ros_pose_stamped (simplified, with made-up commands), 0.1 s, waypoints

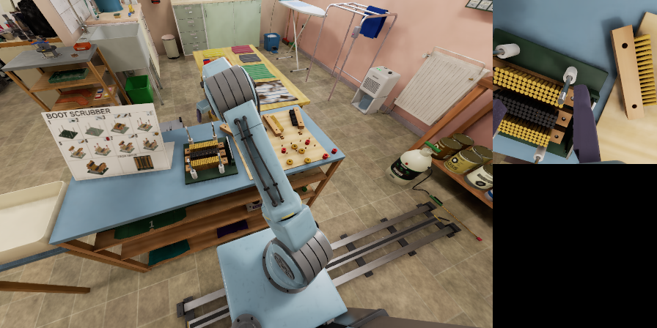R 723 89 180, 27 15 -95, 48 -88 0, 70. Base. Head -19 52. Camera 12 160 665, 59 -20 -78, -32 -95 0
pose: {position: {x: 0.7232, y: 0.0885, z: 0.1802}, orientation: {x: -0.956, y: -0.245, z: -0.154, w: 0.041}}
gripper: {position: 0.0705}
base: {forward: 0.0000, left: 0.0000, turn_left: 0.000}
head: {pan: -0.328, tilt: 0.901}

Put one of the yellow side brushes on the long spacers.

pose: {position: {x: 0.7293, y: -0.0083, z: 0.1829}, orientation: {x: -0.962, y: -0.268, z: -0.054, w: 0.015}}
gripper: {position: 0.0696}
base: {forward: 0.0000, left: 0.0005, turn_left: 0.000}
head: {pan: -0.339, tilt: 0.896}
